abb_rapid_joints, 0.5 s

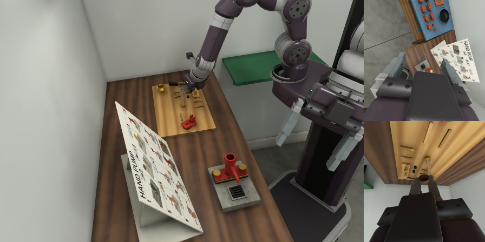R joints 37 10 46 103 93 -29 137, 295 -503 129, -6 -56 -82, 100 -6 -3, 22. L joints -6 11 -6 104 0 41 36, 518 141 403, 50 -5 -86, 42 -86 30, 94. Torso joints 694. Base. Camera 909 292 815, -43 -62 -66, -77 63 -8
T_ROB_R: MoveAbsJ [37.3,10.3,45.8,102.6,92.6,-28.8,137.3], vmax, fine, tool0;
T_ROB_R: g_MoveTo 22.3;
T_ROB_L: MoveAbsJ [-5.9,11.0,-6.4,103.8,0.0,41.0,35.6], vmax, fine, tool0;
T_ROB_L: g_MoveTo 94.0;
Set_torso [693.5];
Set_base [0.0,0.0,0.0];

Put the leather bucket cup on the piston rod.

T_ROB_R: MoveAbsJ [48.1,6.6,47.6,98.8,76.7,-14.9,127.0], vmax, fine, tool0;
T_ROB_R: g_MoveTo 0.1;
T_ROB_L: MoveAbsJ [-5.9,11.1,-6.4,103.7,0.0,41.0,35.7], vmax, fine, tool0;
Set_base [0.1,0.0,0.0];
